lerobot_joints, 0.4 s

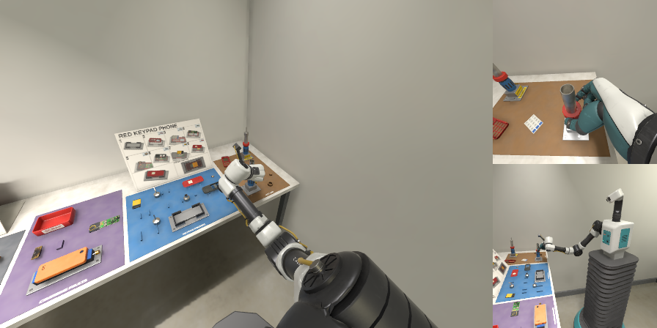R joints 23 24 87 -26 -90 122, 510 -534 112, 57 -30 -77, -47 -88 0, 23, tips 15 20 124, 15 71 125, 7 45 63, -10 43 56, -22 42 51. Torso joints 344. Base. Head -43 35. Camera 75 -65 638, 57 -56 -59, -69 -73 3
{"j1.pos": 23.2, "j2.pos": 24.2, "j3.pos": 86.9, "j4.pos": -26.4, "j5.pos": -90.4, "j6.pos": 121.8, "grip.pos": 23, "thumb_x.pos": 14.5, "thumb_y.pos": 20.3, "thumb_z.pos": 124.2, "index_x.pos": 15.3, "index_y.pos": 70.8, "index_z.pos": 125.3, "middle_x.pos": 6.6, "middle_y.pos": 44.9, "middle_z.pos": 62.9, "ring_x.pos": -9.8, "ring_y.pos": 42.6, "ring_z.pos": 55.9, "little_x.pos": -21.7, "little_y.pos": 42.1, "little_z.pos": 51.2, "t1.pos": 343.8, "forward.pos": 0.0, "left.pos": 0.0, "turn_left.pos": 0.0, "pan.pos": -43.4, "tilt.pos": 34.7}

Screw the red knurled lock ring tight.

{"j1.pos": 43.2, "j2.pos": 15.8, "j3.pos": 56.2, "j4.pos": -41.1, "j5.pos": -104.9, "j6.pos": 145.7, "grip.pos": 8, "thumb_x.pos": 18.0, "thumb_y.pos": 44.0, "thumb_z.pos": 118.2, "index_x.pos": 18.1, "index_y.pos": 48.9, "index_z.pos": 118.5, "middle_x.pos": 6.7, "middle_y.pos": 44.7, "middle_z.pos": 63.0, "ring_x.pos": -9.8, "ring_y.pos": 42.5, "ring_z.pos": 55.9, "little_x.pos": -20.9, "little_y.pos": 41.4, "little_z.pos": 51.3, "t1.pos": 343.9, "forward.pos": 0.0, "left.pos": -0.1, "turn_left.pos": 0.0, "pan.pos": -43.4, "tilt.pos": 34.7}
